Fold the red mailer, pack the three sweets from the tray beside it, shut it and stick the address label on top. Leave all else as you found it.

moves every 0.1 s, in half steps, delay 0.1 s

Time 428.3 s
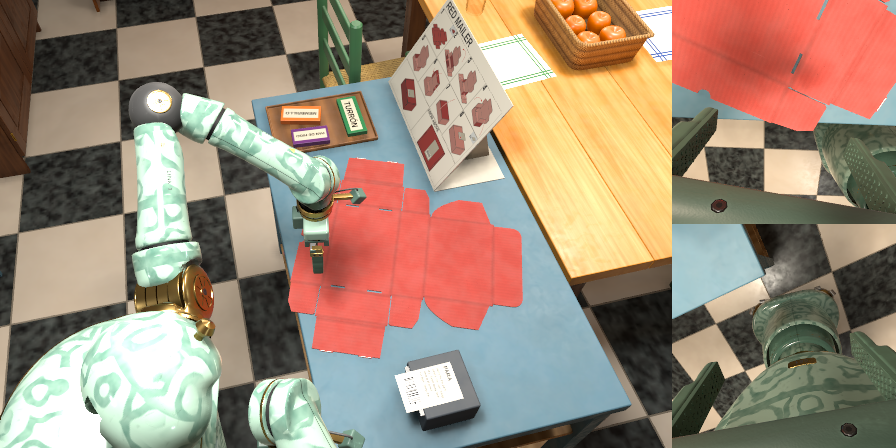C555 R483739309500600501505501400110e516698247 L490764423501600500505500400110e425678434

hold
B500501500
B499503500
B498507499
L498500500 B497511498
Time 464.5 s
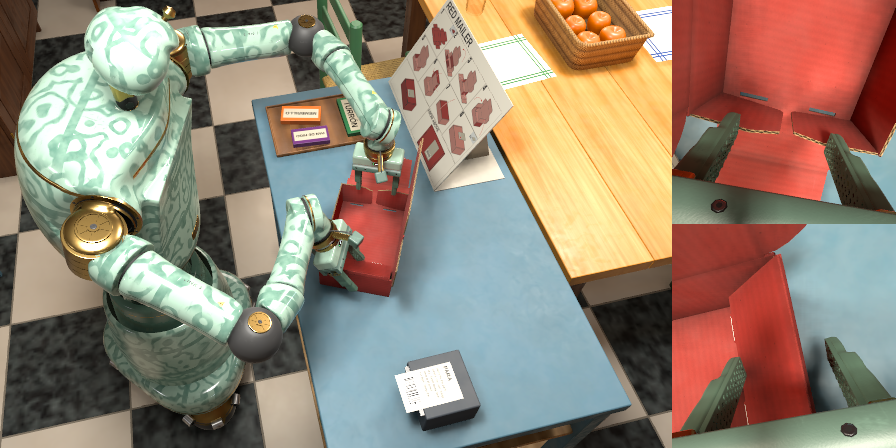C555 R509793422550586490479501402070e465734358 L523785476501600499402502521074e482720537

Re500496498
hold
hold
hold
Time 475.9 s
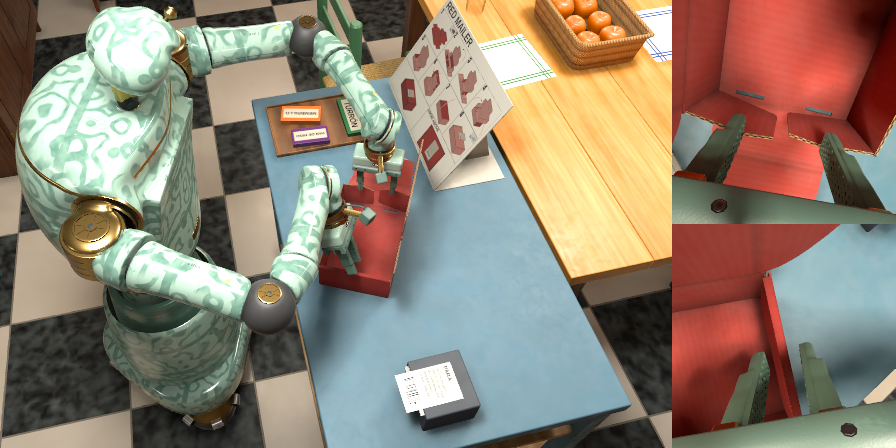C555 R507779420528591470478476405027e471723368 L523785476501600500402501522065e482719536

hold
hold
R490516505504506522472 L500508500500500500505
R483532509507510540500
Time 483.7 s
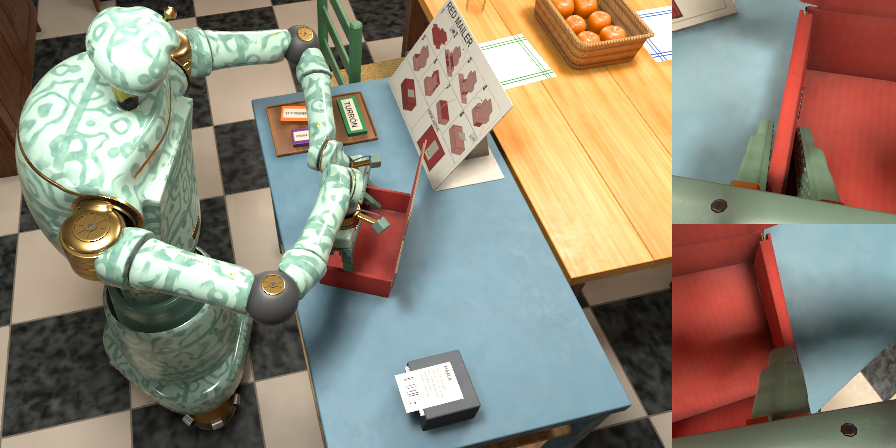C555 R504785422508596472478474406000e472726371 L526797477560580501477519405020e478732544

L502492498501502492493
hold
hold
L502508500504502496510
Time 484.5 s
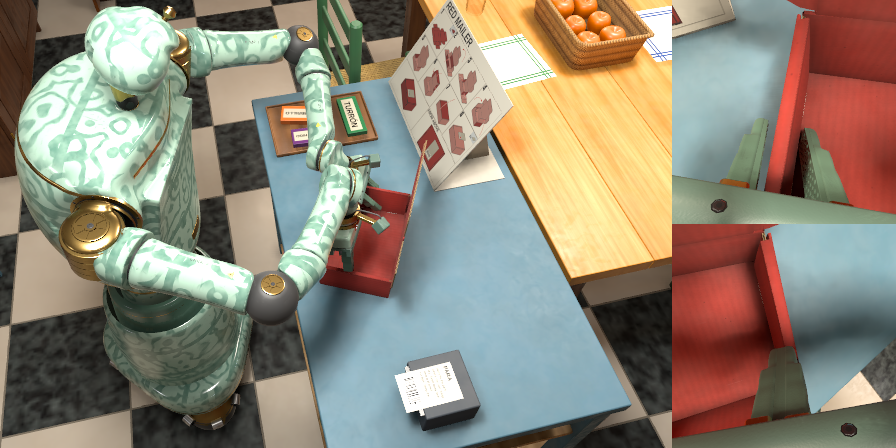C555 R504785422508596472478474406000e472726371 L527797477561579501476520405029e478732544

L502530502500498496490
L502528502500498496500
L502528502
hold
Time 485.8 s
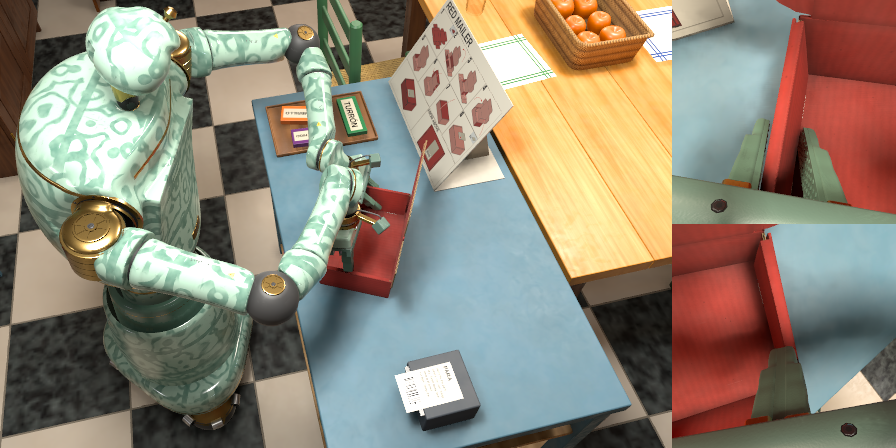C555 R504785422508596472478474406000e472725371 L527795476562579501476520405027e478730544

hold
hold
L502502504500500500490
L502502506
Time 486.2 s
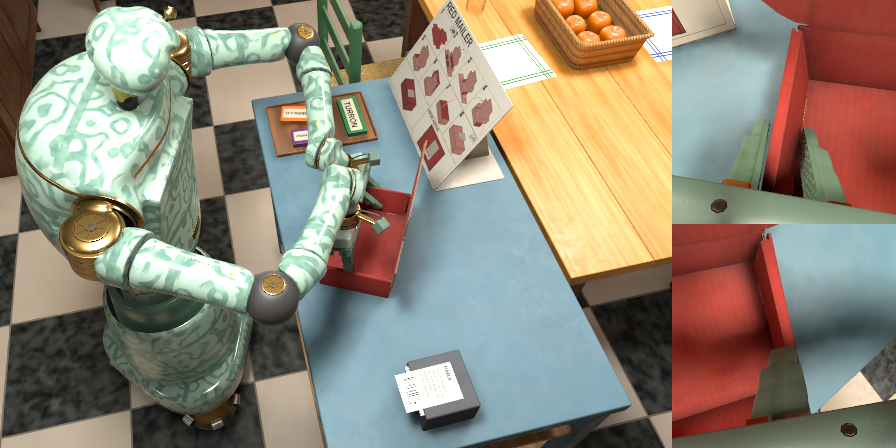C555 R504785422508596472478474406000e472725371 L527794476563578501476520405027e478730544

hold
L502500504
hold
hold
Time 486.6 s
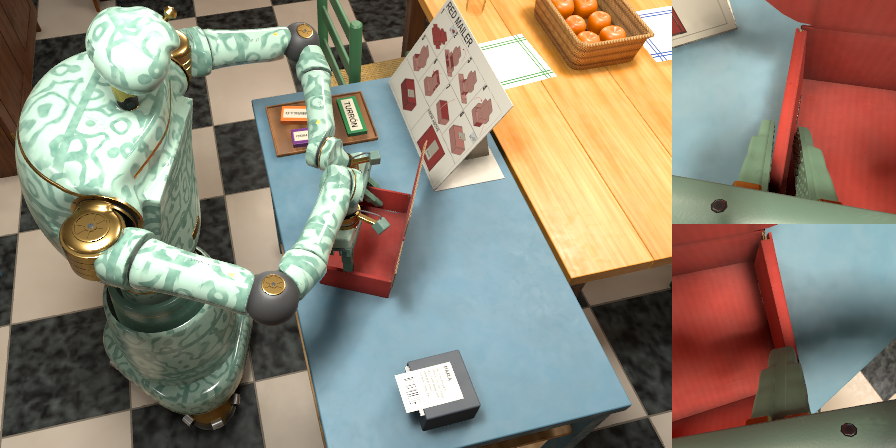C555 R504785422508596472478474406000e472725371 L527794476562578500476520405018e478730545

L502508504
L502516506
L500522506
L500528506
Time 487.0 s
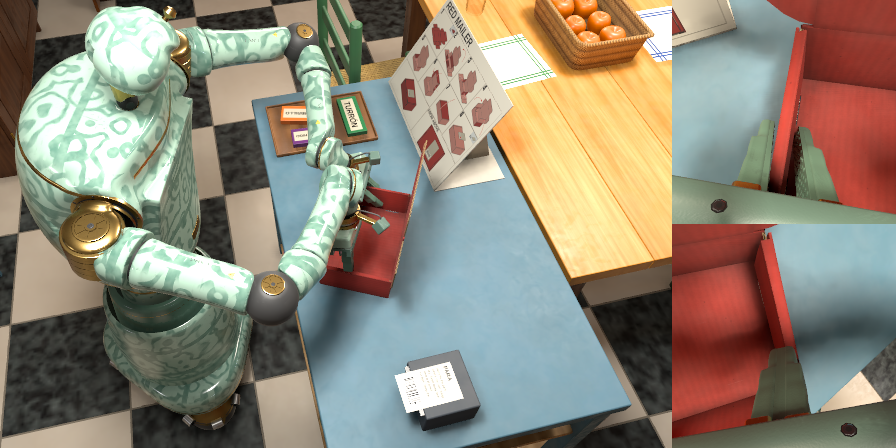C555 R504785422508596472478474406000e472726371 L527795476563578500476519405019e478731545

L500532506
L500534506504498502497
L500532506
L502530506502500500500
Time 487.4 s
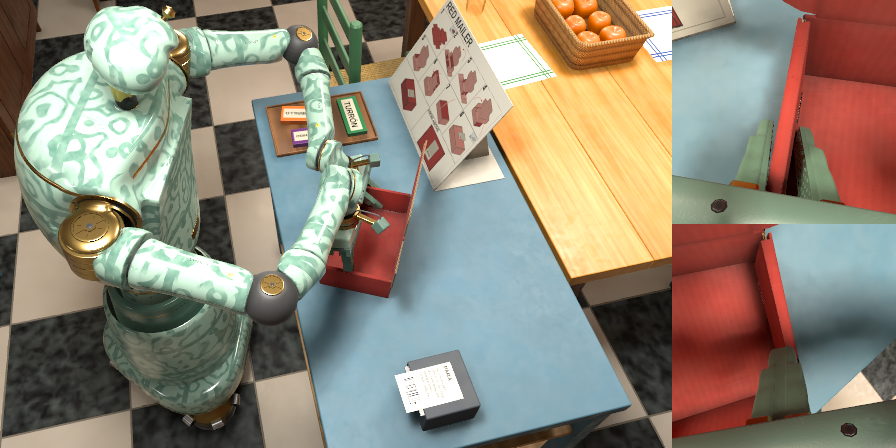C555 R504785422508596472478474406000e472726371 L527797477562578501476520405020e478732544

hold
hold
hold
hold
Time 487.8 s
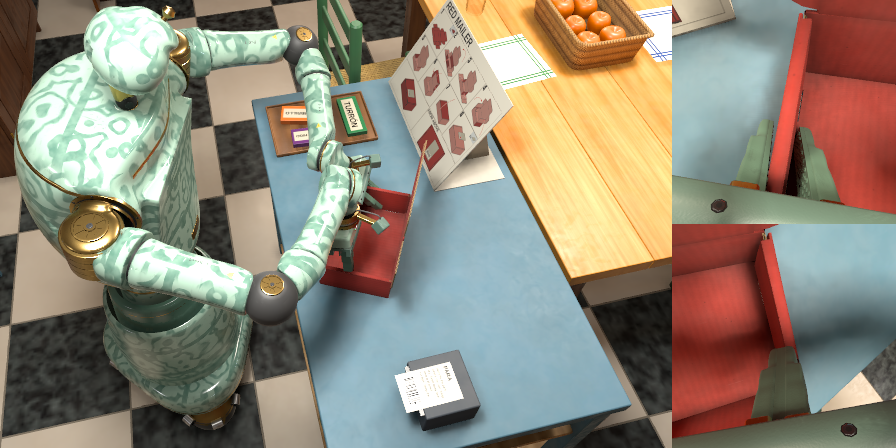C555 R504785422508596472478474406000e472726371 L527797477561579501476520405020e478732544

hold
L504526506502502496510
hold
hold
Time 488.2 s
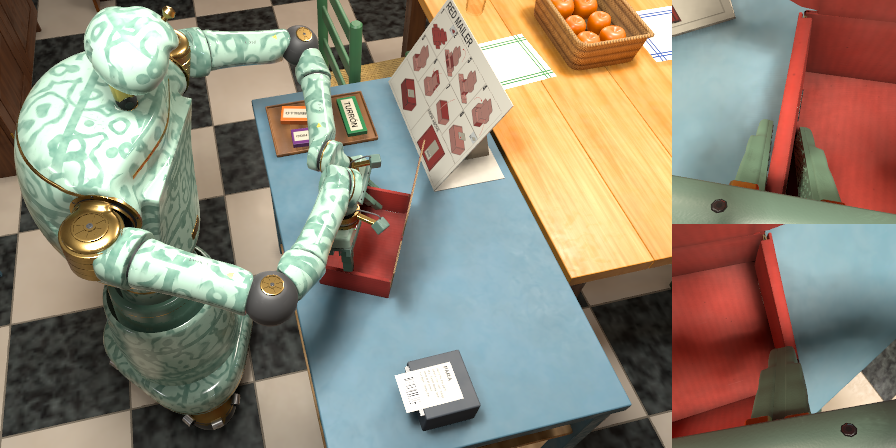C555 R504785422508596472478474406000e472726371 L527798477561579501476520405030e478732544

L504524504
hold
L504524504500500494490
hold
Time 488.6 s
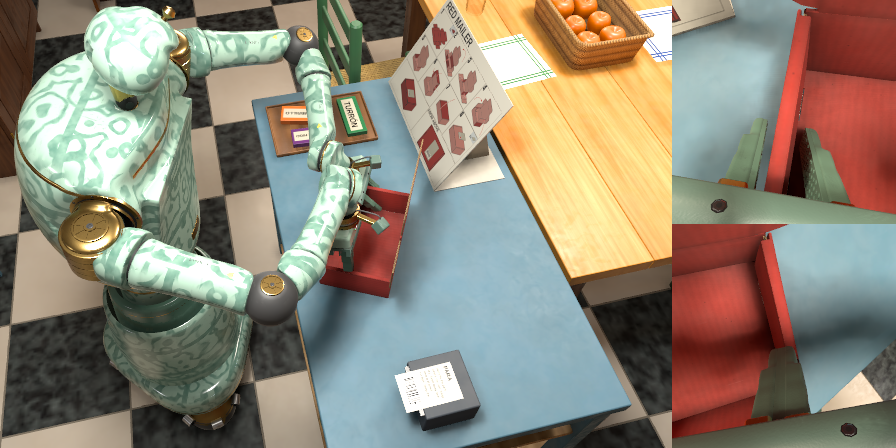C555 R504785422508596472478474406000e472726371 L527798477561579502476521405030e478732544

hold
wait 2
L504520502500500494507
L504514500
L502500498
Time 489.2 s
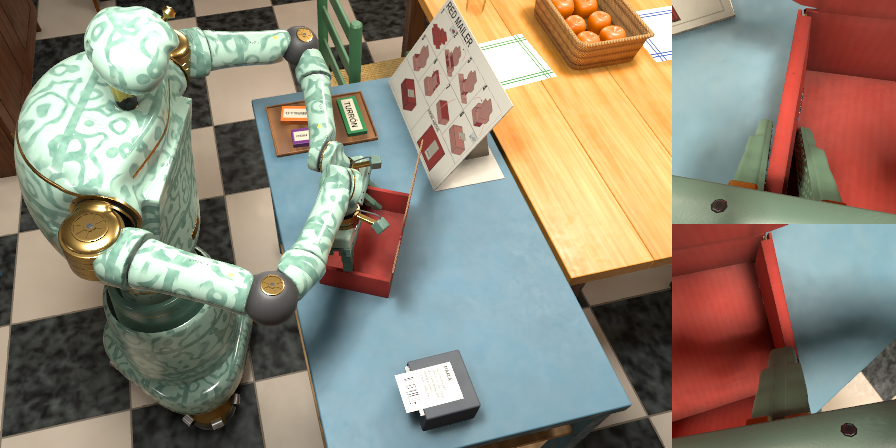C555 R504785422508596472478474406000e472726371 L527798477561579502476521405029e478732544

L502480496
L501446492500500496500e504470504
L497418490502498504500e510446499
L486416495510492529500e520426474
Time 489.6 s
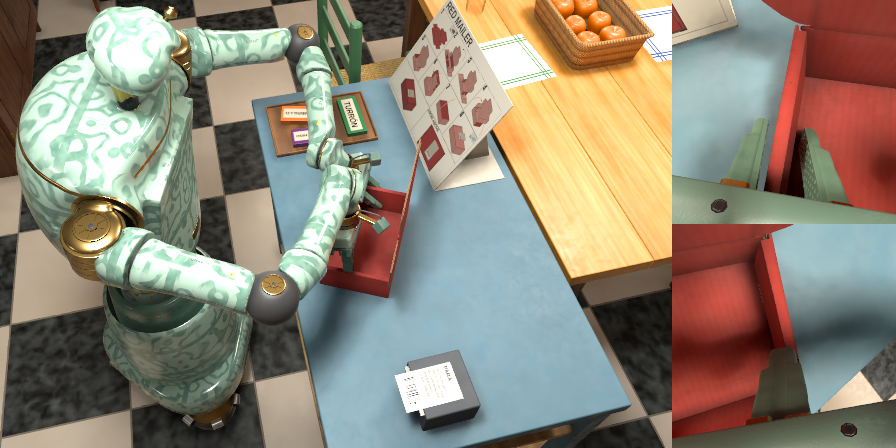C555 R504785422508596472478474406000e472725371 L527790476561579502476521405029e479726544

L476430498518486551500e525422454
L480456495515490541500
hold
hold
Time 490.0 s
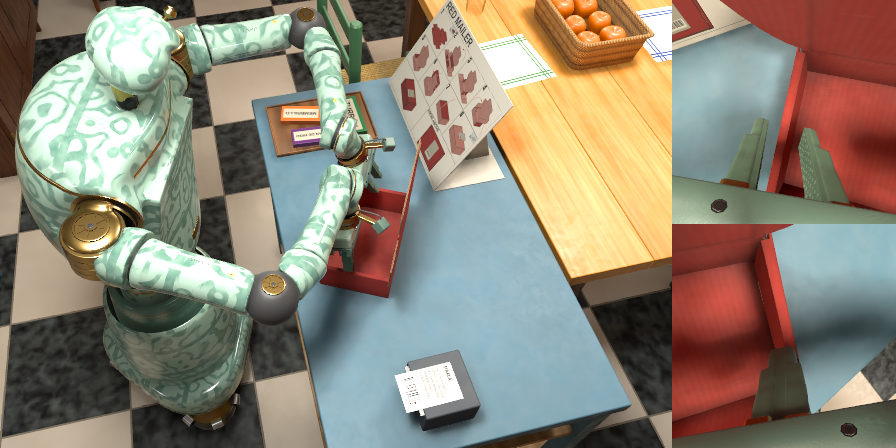C555 R504785422508596472478474406000e472725371 L523777475539591513477524406029e482715537

hold
hold
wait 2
L502502498
hold
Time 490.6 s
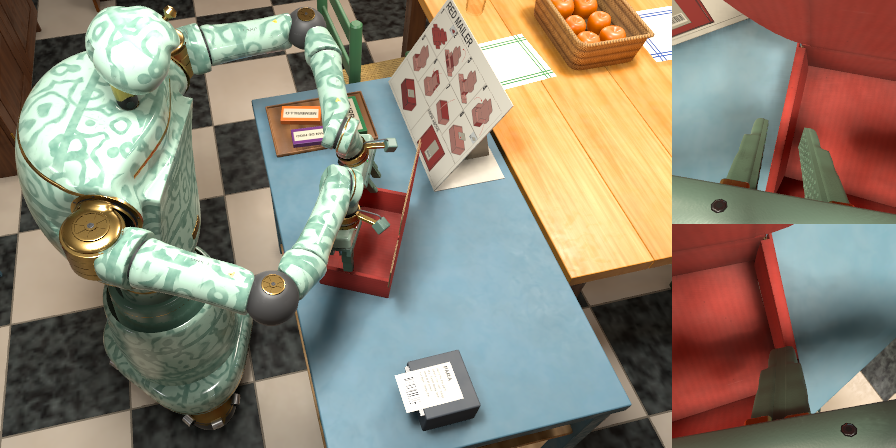C555 R504785422508596472478474406000e472725371 L523778475538591514477524406029e482715537

hold
hold
R500474496 L477498536496496506540
R504434494504494496500 L451494576495492510540
R513398489515476485500e486464445 L433490603493490513528
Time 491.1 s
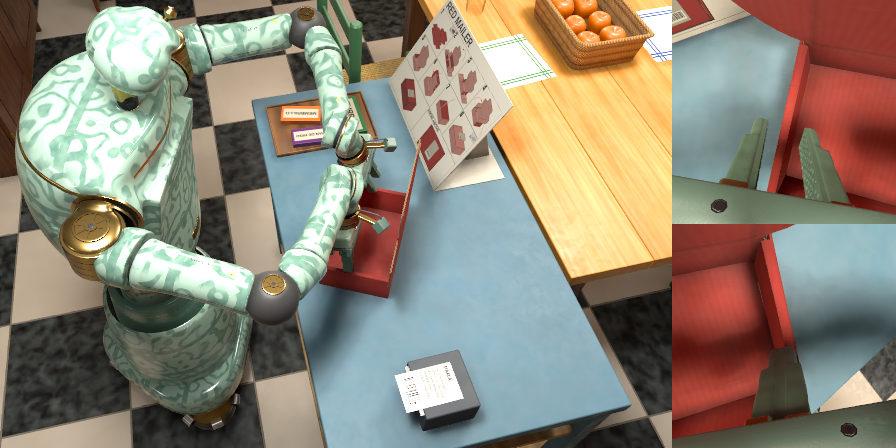C555 R505781421508596472478474406000e472721370 L520778480535593513478522405058e479714545

R520386478528458472500e467492412 L424490614491490517500
R532404468537442463500e448536392 L420498618491488519500
R537426463541432459500e428574389 L421504620491488519500
R537444461541430455500 L421512620491488519500
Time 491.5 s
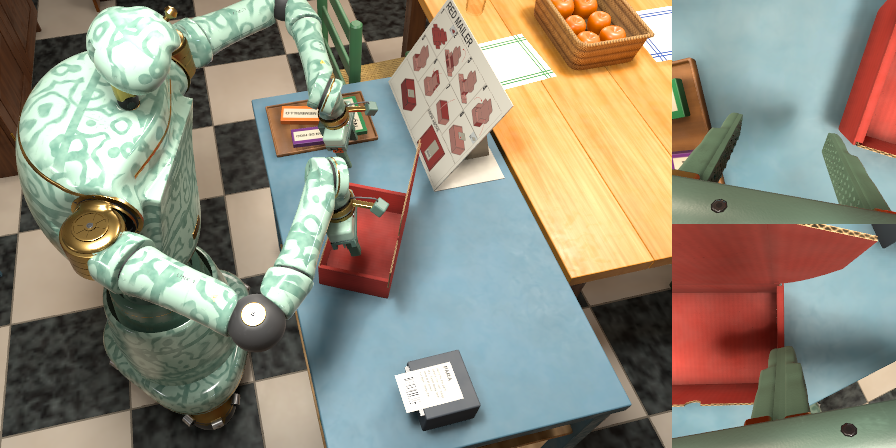C555 R510760416534594501510498400000e461727349 L505776505524597509483514402071e461714570

R535450459541430453500 L421518620491488519500
R533454459543430453500 L418522618491488519500
R531452458543430453500 L422522618493488519500
R529450456542430451500 L428520612493490517500
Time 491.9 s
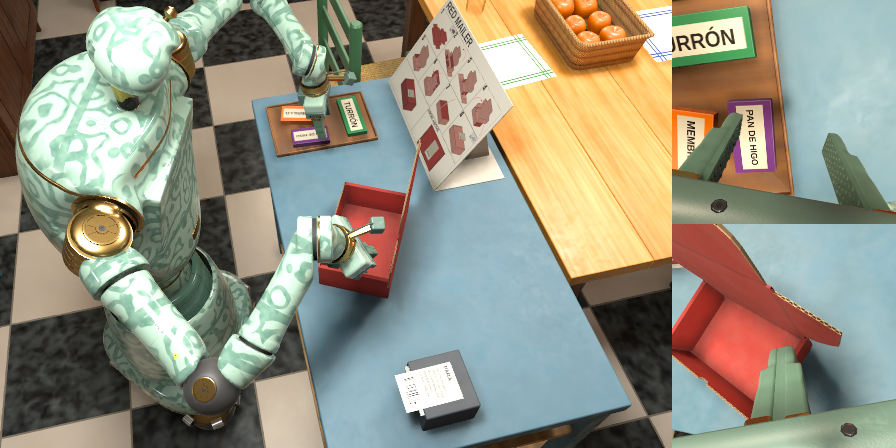C555 R517749408548572551561515422000e442742334 L488780532511599504491505401071e433716587

R525450456543432453500 L435522599493490515500
R521454456543434455500e508542531 L448534578495492512500
R515460463539440459500 L464542555499494508500
R510476479524464474500 L482528529500498504500
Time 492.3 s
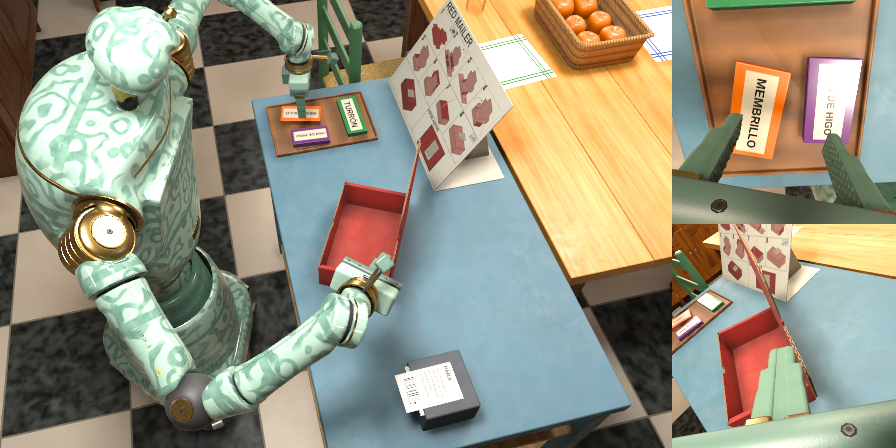C555 R522738399530536588594505466000e442749339 L476787551501600500497500400071e415716591

R504490494509488491500 L493510509
hold
hold
R500502500
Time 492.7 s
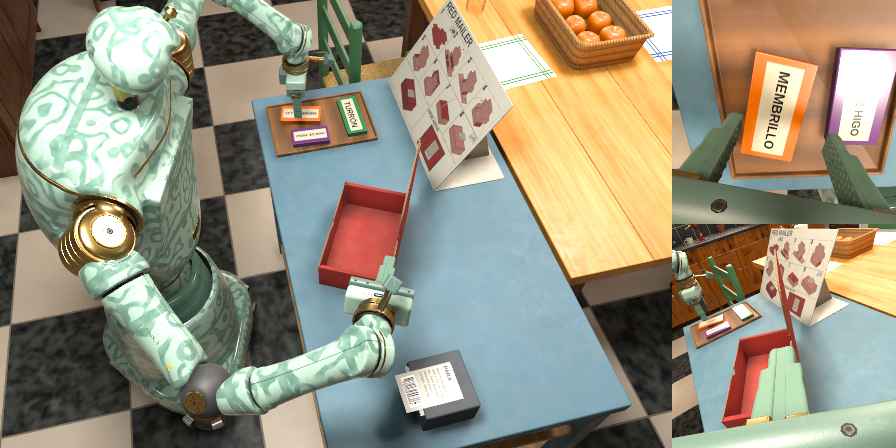C555 R522736397523528593597500476000e444749340 L475789553500600500497500400071e414716591

hold
L500498502
hold
hold
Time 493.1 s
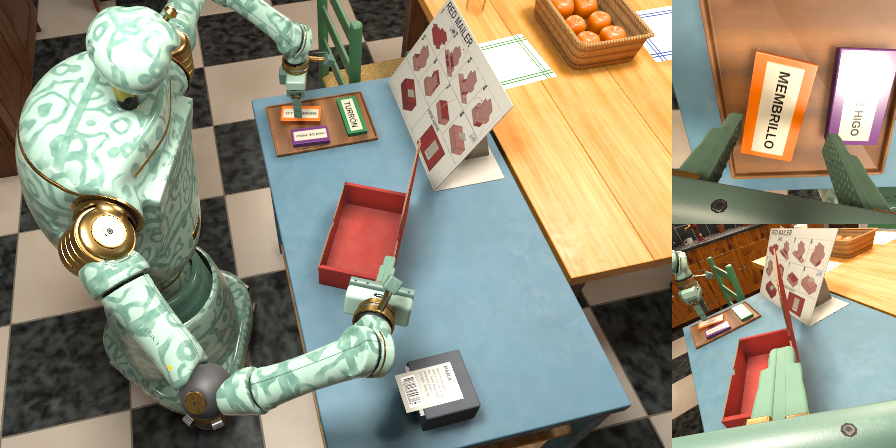C555 R523736397523528593597500476000e444750340 L475789554500600500497500400071e414716591

hold
L498524504
L499548508
L501552508
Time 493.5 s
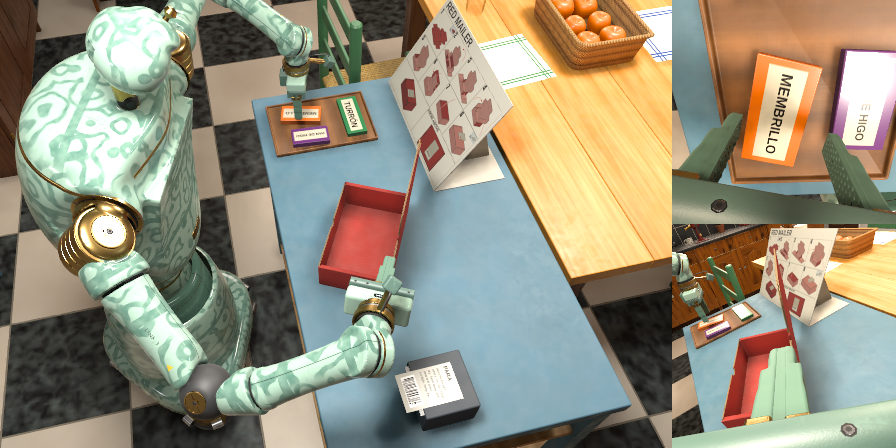C555 R523736397523528593597500476000e444750340 L475794554500600500497500400071e416717591

L501540508500498500500
L500522504
L498506500500500500500
hold
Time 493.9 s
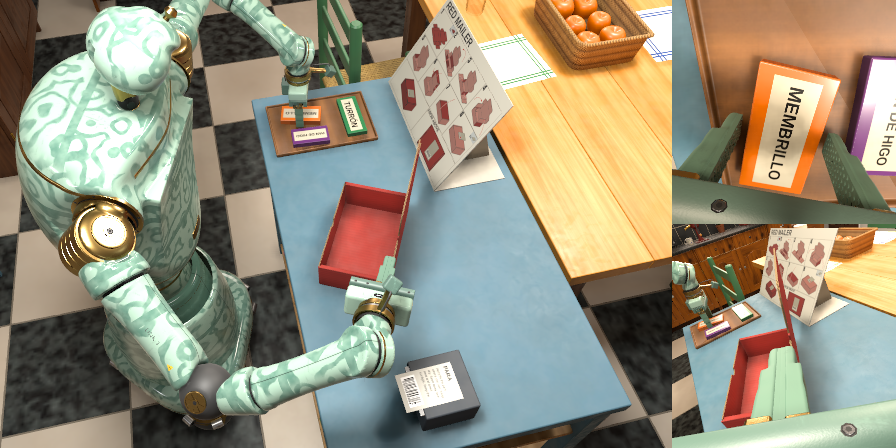C555 R523736397523528593597500476000e444750340 L475800555500600500497500400071e418717590

L500498500
L500498500500500500460
L500500500500500500460
L500500500500500500460
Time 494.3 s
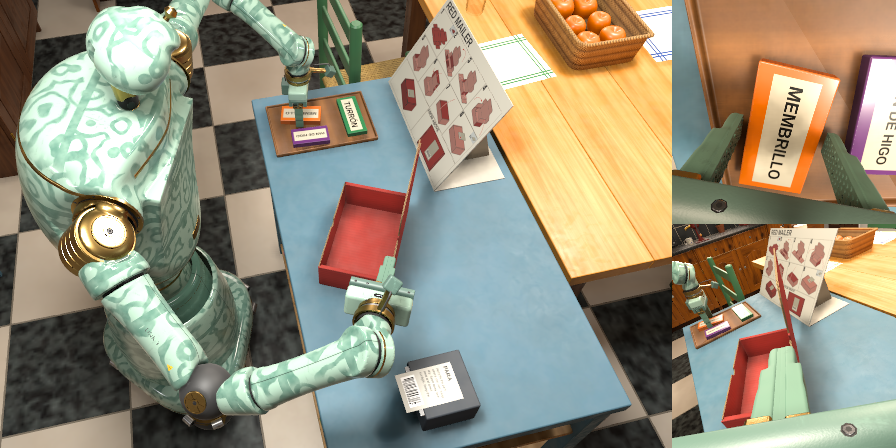C555 R523736397523528593597500476000e444750340 L475800555500600500497500400057e417717590

L498500500500500500490
L498494500500500500490
L500470500500500500490
L504440494
L511418463500502500500
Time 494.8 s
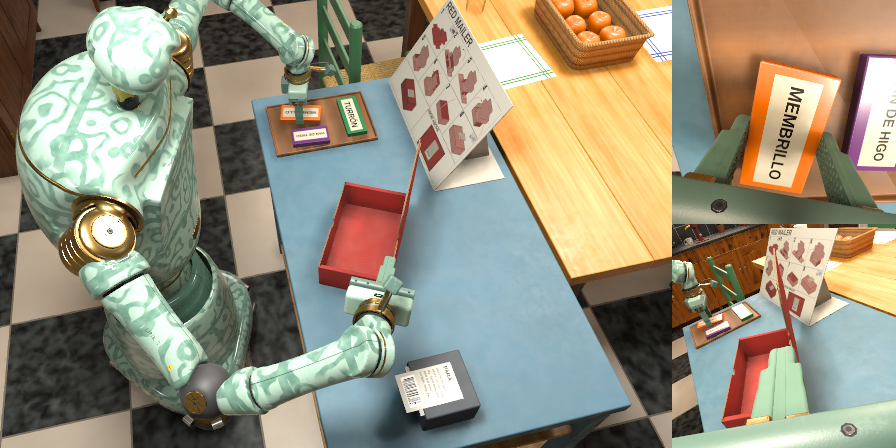C555 R523736397523528593597500476000e444750340 L475796555500600500497500400057e415716591

L525412428500504500500
L538432395500506502500
L547456372500508502500e630494468
L550468362500508500500
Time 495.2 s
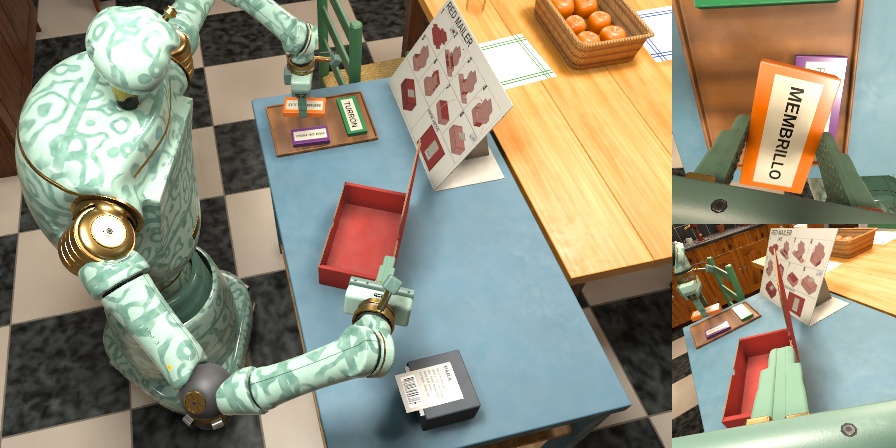C555 R522736397523528593597500476000e444750340 L481780537500600500494500400057e433716587

L550468362500508498500
L548476358500508500500
L550482358498508500500
L552490356498506498500
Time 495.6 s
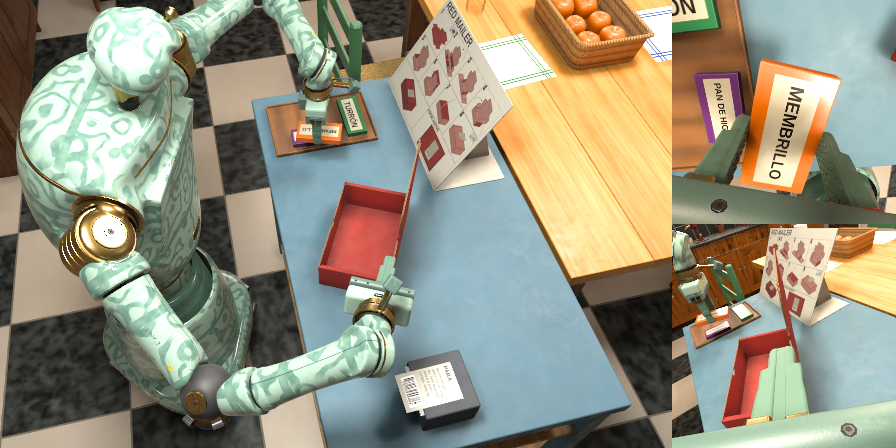C555 R523736397523528593597500476000e444750340 L492774507499600501488501401057e463712569

L552496356498506498500
L550500356498508498500
L550500356498508498500
L552500358498508498500
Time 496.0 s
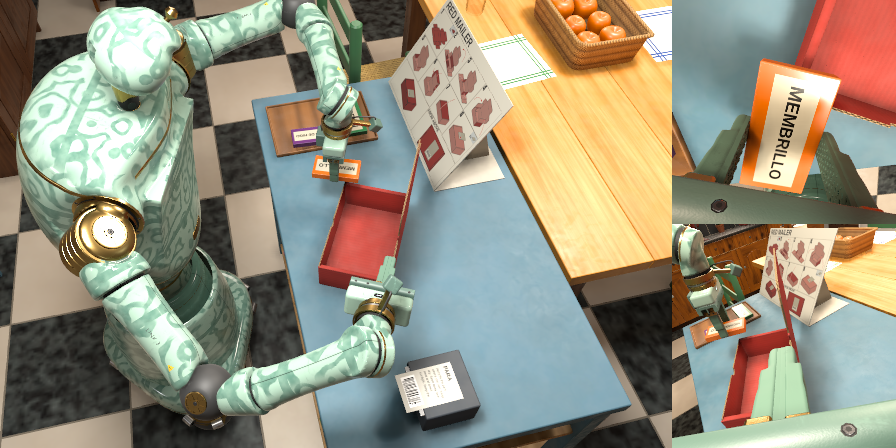C555 R523737397523528593597500476000e444750340 L502774476499600501483500401057e481711540

L550500360498508496500
L547500370498508496500
L542504385498506496500
L530520414498504498500
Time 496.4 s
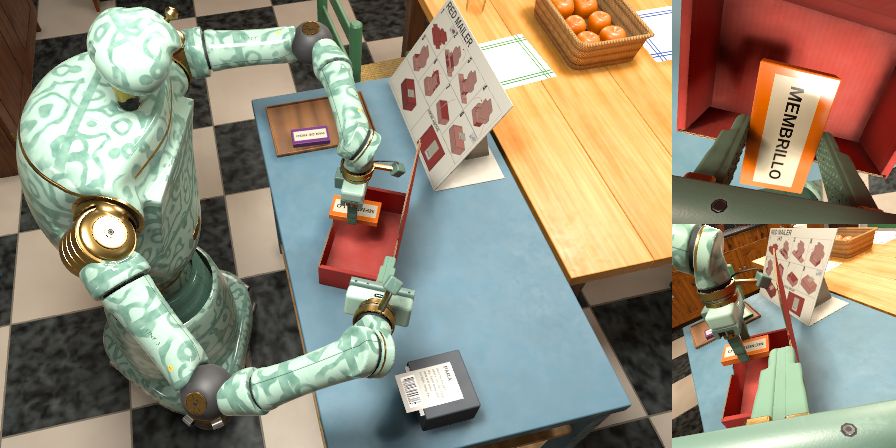C555 R523737397523528593597500476000e444750340 L512774446499600501477500403057e486713511

L520532444
L512522473498502498500
L503508492
hold
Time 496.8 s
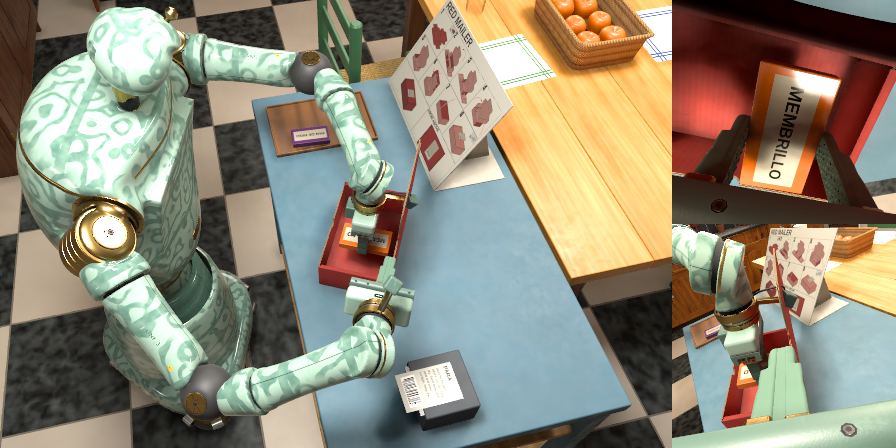C555 R523737397523528593597500476000e444750340 L515779436499600500476500403057e486717502

L498498502500500498500
L500498500
L500498500
L498504500
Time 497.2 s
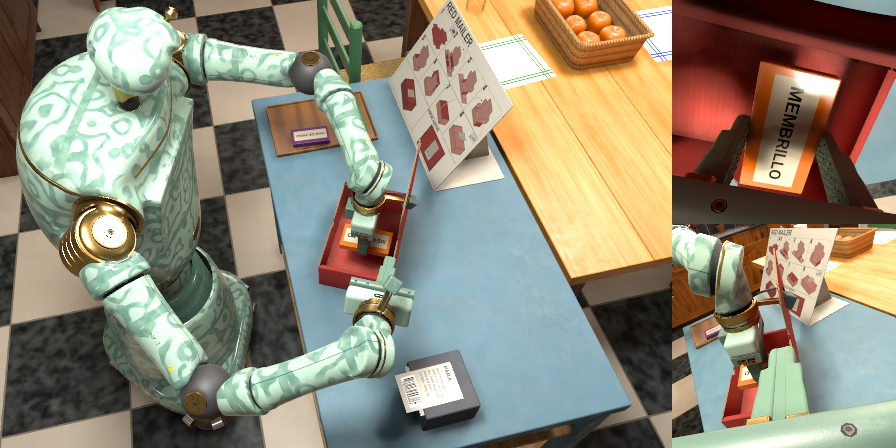C555 R523736397523528593597500476000e444750340 L515779436500600500476500403057e486717502

L498534502
L500564502
L500574502
L498568500
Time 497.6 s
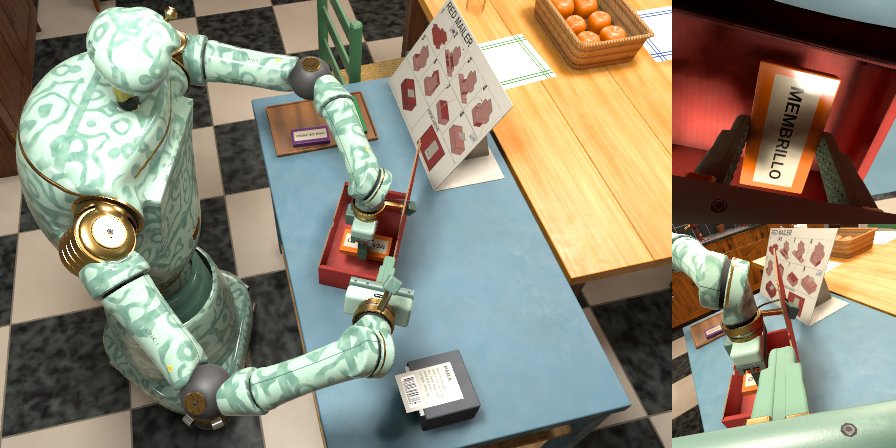C555 R523737397523528593597500476000e444750340 L515789436500600500476500403057e485724502

L498556500
L498542500
L498522500
hold
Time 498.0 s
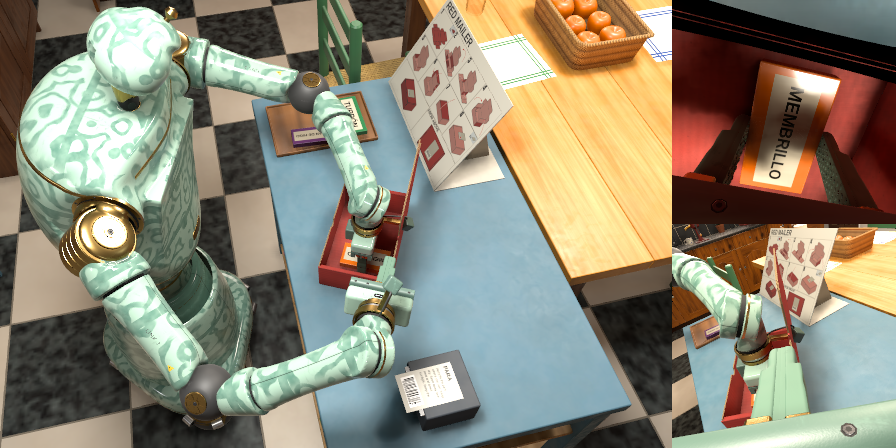C555 R523736397523528593597500476000e444750340 L515800436500600500476500403058e484730500

hold
hold
L500502502500500500517
hold
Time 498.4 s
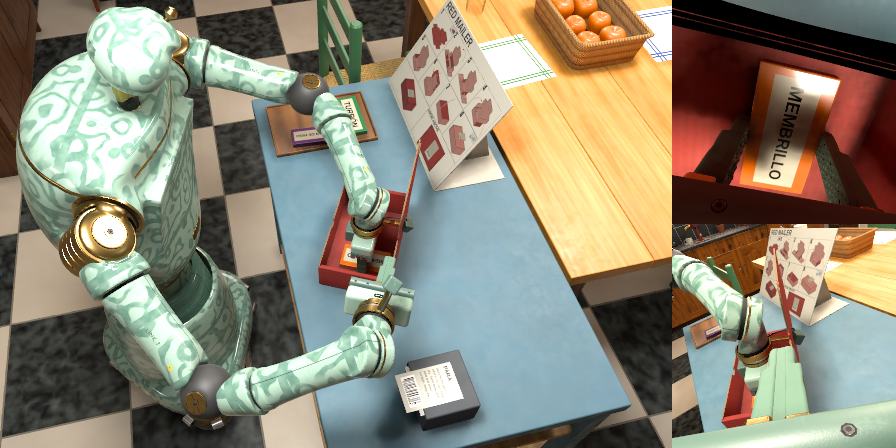C555 R523737397523528593597500476000e444750340 L515800436500600500476499403071e484730500

hold
L498498500
L498496500
L498494500
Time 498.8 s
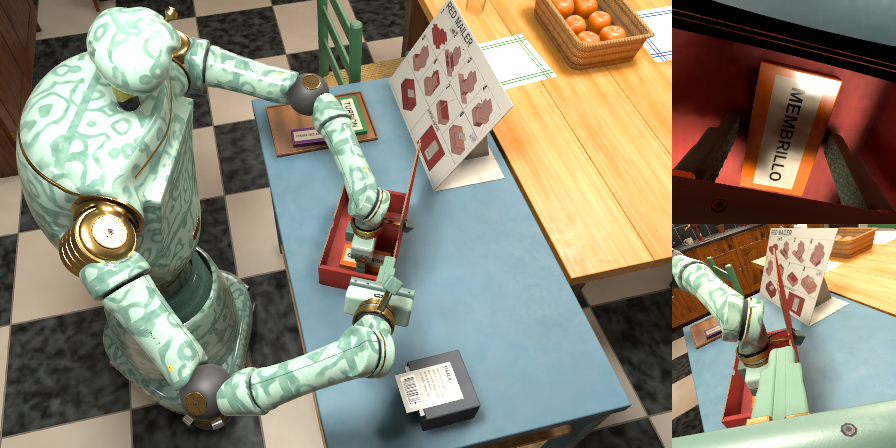C555 R523736397523528593597500476000e444750340 L515800436500600500476500403074e484730500

L500470500
L500428500
L495396512500498500500
L486382533500496500500
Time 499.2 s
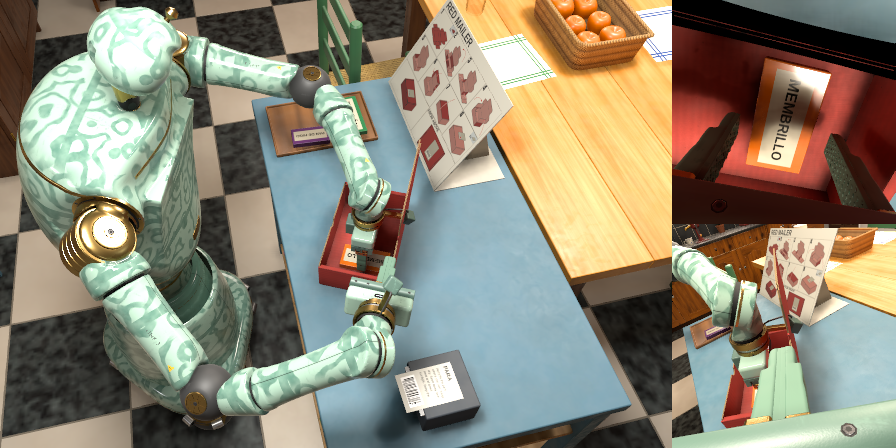C555 R523736397523528593597500476000e444750340 L515787437500600499476500403074e485722504

L477402566500492502500
L462450607502488502500
L452488634502486502500
L448500640500484502500
